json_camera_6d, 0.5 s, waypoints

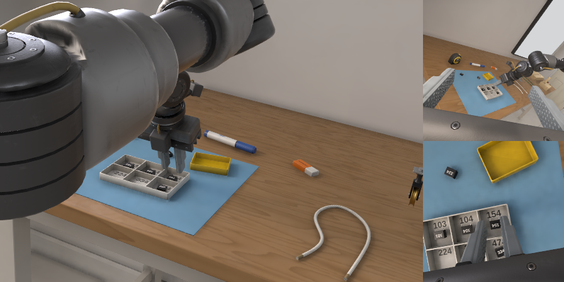R -76 45 1102, 4 71 71, 93 24 -29, 21. L -526 -219 963, 92 1 39, 39 11 -91, 110. Camera 536, 11 -91 -41
{"right": {"position": [-0.076, 0.045, 1.102], "rotation": [0.376, -0.664, 0.646, 0.926, 0.241, -0.291], "gripper": 0.021}, "left": {"position": [-0.526, -0.219, 0.963], "rotation": [0.052, -0.994, -0.097, 0.391, 0.110, -0.914], "gripper": 0.110}}

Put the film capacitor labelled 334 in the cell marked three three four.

{"right": {"position": [-0.091, 0.062, 1.068], "rotation": [0.266, -0.691, 0.672, 0.964, 0.195, -0.182], "gripper": 0.021}, "left": {"position": [-0.526, -0.219, 0.963], "rotation": [0.052, -0.994, -0.098, 0.391, 0.110, -0.914], "gripper": 0.110}}
